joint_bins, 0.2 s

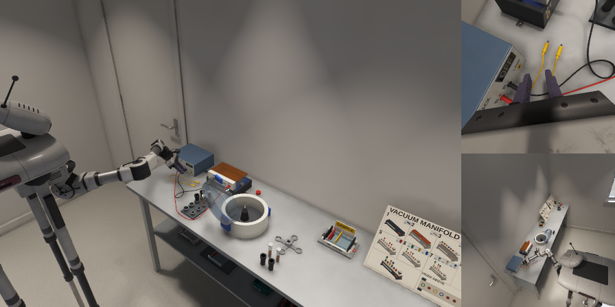R joints 46 99 -101 93 -118 84 101, 870 -110 78, 38 -46 -80, -77 -64 0, 29. Torso joints 672. Base. Camera -134 -1388 1177, 64 56 -52, 65 -76 -1

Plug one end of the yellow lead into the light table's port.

121 125 128 112 134 150 156 66 129 128 128 128
